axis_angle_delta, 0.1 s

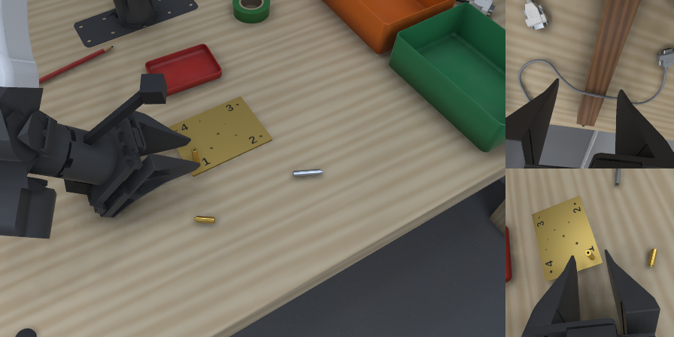R 383 -359 37, 10 70 -71, 99 -16 -2, 38. L 399 297 107, -6 2 -100, -3 100 2, 75. Camera 729 -460 515, -49 28 -83, 50 87 -1

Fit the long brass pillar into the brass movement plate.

right position: -0.1 -1.4 2.7; rotation: 0.55 0.74 0.40 0.2
left position: 0.0 0.0 0.0
